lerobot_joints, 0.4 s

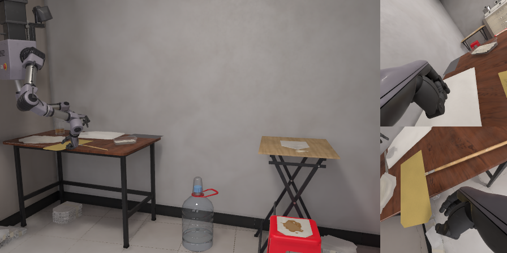R joints -30 32 100 73 -68 19, 176 -276 801, -49 75 -44, 73 7 -68, 27, tips 15 26 124, 22 68 126, 5 68 125, -11 40 66, -27 38 59. L joints 1 -9 89 43 -43 -60, 524 83 848, 38 -28 -88, -71 52 -47, 0, tips 21 -44 80, 20 -47 125, 5 -44 74, -11 -40 66, -27 -38 60. Torso joints 570. Base. Camera -698 -2364 1279, 70 70 -17, 71 -71 0
{"right_j1.pos": -30.1, "right_j2.pos": 32.3, "right_j3.pos": 100.5, "right_j4.pos": 73.3, "right_j5.pos": -67.7, "right_j6.pos": 19.0, "right_grip.pos": 28, "right_thumb_x.pos": 15.2, "right_thumb_y.pos": 26.1, "right_thumb_z.pos": 124.2, "right_index_x.pos": 22.4, "right_index_y.pos": 68.2, "right_index_z.pos": 125.5, "right_middle_x.pos": 5.0, "right_middle_y.pos": 68.3, "right_middle_z.pos": 125.2, "right_ring_x.pos": -11.3, "right_ring_y.pos": 40.0, "right_ring_z.pos": 65.5, "right_little_x.pos": -27.1, "right_little_y.pos": 38.0, "right_little_z.pos": 59.2, "left_j1.pos": 1.0, "left_j2.pos": -8.7, "left_j3.pos": 88.5, "left_j4.pos": 43.4, "left_j5.pos": -42.6, "left_j6.pos": -60.5, "left_grip.pos": 0, "left_thumb_x.pos": 21.2, "left_thumb_y.pos": -44.0, "left_thumb_z.pos": 80.2, "left_index_x.pos": 20.4, "left_index_y.pos": -47.2, "left_index_z.pos": 124.6, "left_middle_x.pos": 5.0, "left_middle_y.pos": -43.7, "left_middle_z.pos": 74.5, "left_ring_x.pos": -11.3, "left_ring_y.pos": -40.2, "left_ring_z.pos": 66.3, "left_little_x.pos": -27.0, "left_little_y.pos": -37.6, "left_little_z.pos": 59.7, "t1.pos": 569.8, "forward.pos": 0.0, "left.pos": 0.0, "turn_left.pos": 0.0}

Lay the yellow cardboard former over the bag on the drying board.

{"right_j1.pos": -28.8, "right_j2.pos": 30.8, "right_j3.pos": 94.3, "right_j4.pos": 75.3, "right_j5.pos": -67.2, "right_j6.pos": 38.9, "right_grip.pos": 32, "right_thumb_x.pos": 15.2, "right_thumb_y.pos": 24.3, "right_thumb_z.pos": 124.5, "right_index_x.pos": 22.3, "right_index_y.pos": 69.1, "right_index_z.pos": 125.9, "right_middle_x.pos": 5.0, "right_middle_y.pos": 69.7, "right_middle_z.pos": 125.4, "right_ring_x.pos": -11.2, "right_ring_y.pos": 40.0, "right_ring_z.pos": 65.2, "right_little_x.pos": -27.0, "right_little_y.pos": 38.5, "right_little_z.pos": 59.2, "left_j1.pos": 1.0, "left_j2.pos": -8.7, "left_j3.pos": 88.5, "left_j4.pos": 43.4, "left_j5.pos": -42.6, "left_j6.pos": -60.5, "left_grip.pos": 0, "left_thumb_x.pos": 21.2, "left_thumb_y.pos": -44.1, "left_thumb_z.pos": 80.1, "left_index_x.pos": 20.2, "left_index_y.pos": -47.2, "left_index_z.pos": 124.8, "left_middle_x.pos": 5.0, "left_middle_y.pos": -43.4, "left_middle_z.pos": 74.5, "left_ring_x.pos": -11.2, "left_ring_y.pos": -40.2, "left_ring_z.pos": 66.2, "left_little_x.pos": -26.6, "left_little_y.pos": -37.7, "left_little_z.pos": 59.9, "t1.pos": 569.8, "forward.pos": 0.0, "left.pos": 0.0, "turn_left.pos": 0.0}
